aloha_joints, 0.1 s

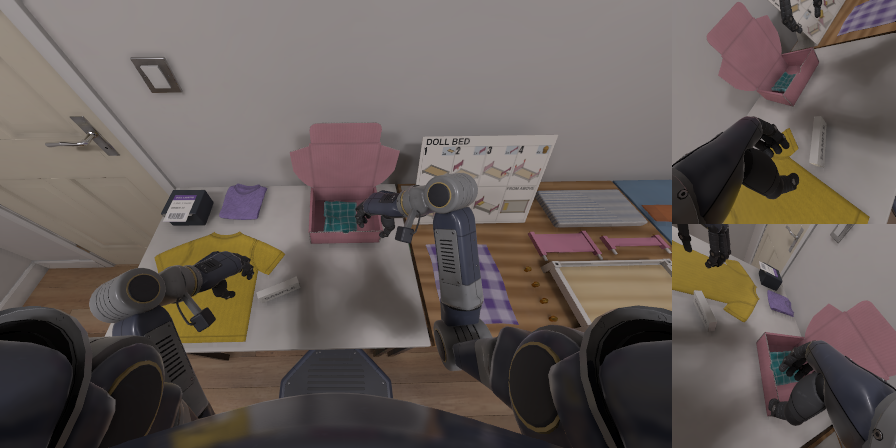R joints 21 21 -27 111 37 -98 -31, 435 -97 973, 1 2 -100, 59 81 2, 44, tips 15 18 124, 21 76 126, 4 77 125, -12 76 122, -28 79 109. L joints 3 -16 30 134 40 -97 -48, 298 237 933, 0 0 -100, -86 51 0, 39, tips 15 -20 125, 21 -74 126, 4 -74 126, -13 -74 122, -28 -76 110. Torso joints 637. Base. Head 0 56. Camera 103 0 1486, 56 0 -83, 0 -100 0
[0.051, -0.272, 0.524, 2.336, 0.699, -1.694, -0.833, 0.40, 0.015, -0.020, 0.125, 0.021, -0.074, 0.126, 0.004, -0.074, 0.126, -0.013, -0.074, 0.122, -0.028, -0.076, 0.110, 0.371, 0.372, -0.473, 1.941, 0.648, -1.714, -0.544, 0.46, 0.015, 0.018, 0.124, 0.021, 0.076, 0.126, 0.004, 0.077, 0.125, -0.012, 0.076, 0.122, -0.028, 0.079, 0.109, 0.637, 0.000, 0.000, 0.000, 0.000, 0.978]

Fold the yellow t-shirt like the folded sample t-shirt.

[0.051, -0.272, 0.524, 2.336, 0.698, -1.694, -0.833, 0.41, 0.015, -0.020, 0.125, 0.021, -0.074, 0.125, 0.004, -0.073, 0.126, -0.012, -0.074, 0.122, -0.028, -0.076, 0.110, 0.403, 0.288, -0.469, 2.054, 0.587, -1.756, -0.508, 0.46, 0.015, 0.017, 0.124, 0.021, 0.076, 0.126, 0.004, 0.076, 0.125, -0.012, 0.076, 0.122, -0.027, 0.079, 0.109, 0.637, 0.000, 0.000, 0.000, 0.000, 0.978]
